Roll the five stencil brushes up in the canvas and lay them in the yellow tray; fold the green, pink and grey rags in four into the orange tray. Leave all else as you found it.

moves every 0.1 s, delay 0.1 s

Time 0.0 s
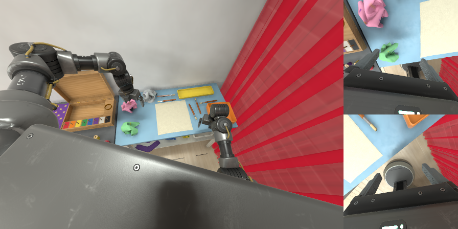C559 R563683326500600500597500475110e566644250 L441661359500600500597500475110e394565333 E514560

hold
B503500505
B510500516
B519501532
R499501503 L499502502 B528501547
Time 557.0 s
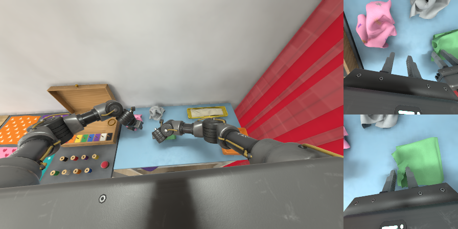C557 R482709337492590543598500518027e552623305 L444690341507597521596499473033e389606293 E495557

R494491498499497505505
R498486498499498504500
R501484498499498504505
R502484499500498504500
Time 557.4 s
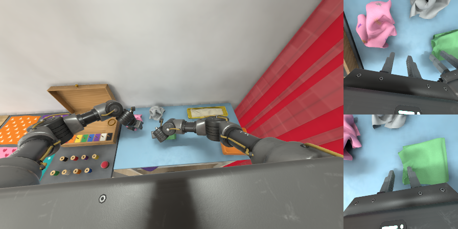C557 R479705336483590541597508522035e555622307 L444690341507597521596499473033e389606293 E495557

R502486499500499503500
R501490499
R500495499499500501500
hold
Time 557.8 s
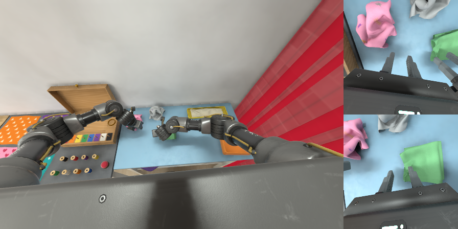C557 R479699336479589540596512524040e560622308 L444690341507597521596499473033e389606293 E495557

hold
hold
R501500500
R504500501
R511500502498500499500e507498504
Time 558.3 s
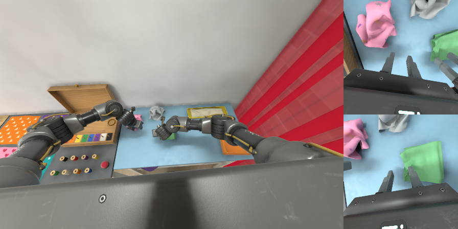C557 R480699336478589540596513524040e561622308 L444690341507597521596499473033e389606293 E495557

R517501503497501498503e511498504 Le500497503
R524501505496501498500e515499502
R528502505495502498500e518499501
R530502506495502498500e519498501
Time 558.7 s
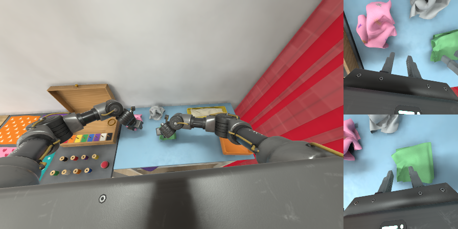C557 R488699337481591536597512522043e565621309 L444690341507597522596499473033e389605294 E495557

R529502505495502498500e517498501
R527503505494502498500e515497502
R527505506494502498500
R526508507493502498500
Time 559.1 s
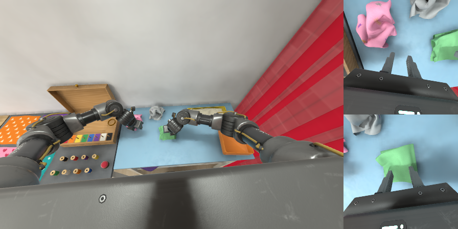C557 R500700340484594529598511518043e573620310 L444690341507597521596499473033e389605294 E495557

R526510507492502498500
R523511506492502497500
R519509506493502498500
R511506503496501499500
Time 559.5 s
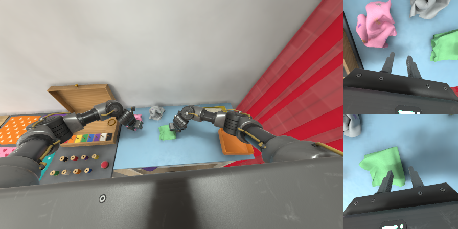C557 R510705342488597519599509514043e576619310 L444690341507597521596499473033e389605294 E495557

R506503502498501499500
hold
hold
R500500500
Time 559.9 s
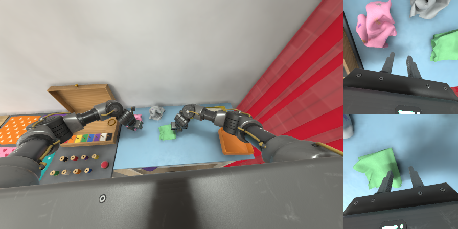C557 R512706343489598516599509513043e576619311 L444690341507597521596499473033e389605294 E495557

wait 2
R499501500
R498502500499499500500
R495504500498498500500
R492506501498497500500
R491509502
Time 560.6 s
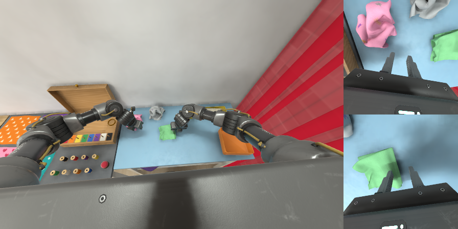C557 R511707343489598515599509514043e574619311 L444690341507597521596499473033e389605294 E495557

R493510501499498500500
R496511500
R499511500
R500508499
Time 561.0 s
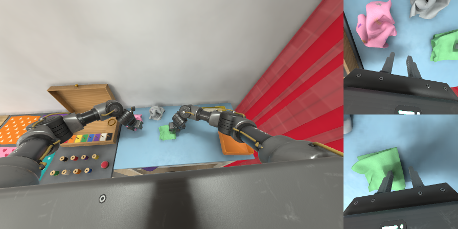C557 R508711344489599513598509517043e570619311 L444690341507597521596499473033e389605294 E495557

R500505500500500500500
R500502500
hold
hold
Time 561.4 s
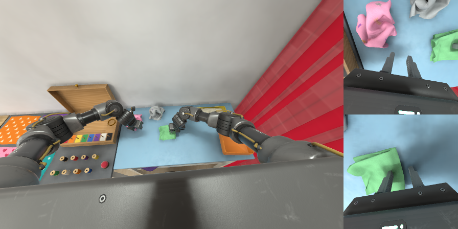C557 R508714344489599512598509517043e568620310 L444690341507597521596499473033e389605294 E495557

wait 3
R500501500
R500502500
R499503500
R499502500500500500495
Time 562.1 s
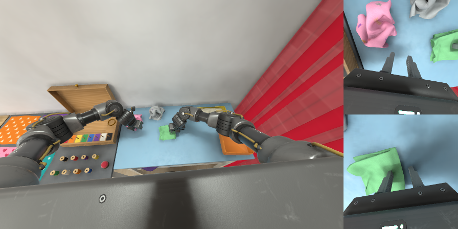C557 R508714344489599513598509517043e568620310 L444690341507597521596499473033e389605294 E495557

R497502500
R496502499499500500489
R493501499
R496501499500500501493
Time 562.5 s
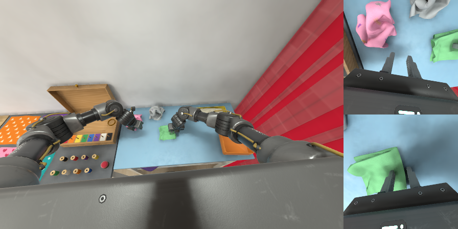C557 R507714344490599512598508517033e566620310 L444690341507597521596499473033e389605294 E495557

R495501499
R497501499500500501491
R496501499500500500490
R497501500500500500496
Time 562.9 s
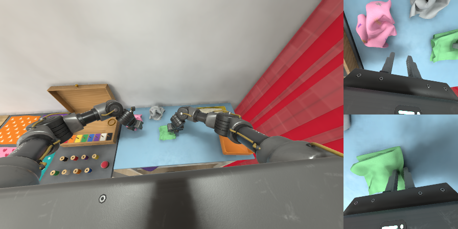C557 R506714344489599512598509517016e566620310 L444690341507597521596499473033e389605294 E495557

R496502499
R496502499500500500493
R494501499500500500493
R494502499
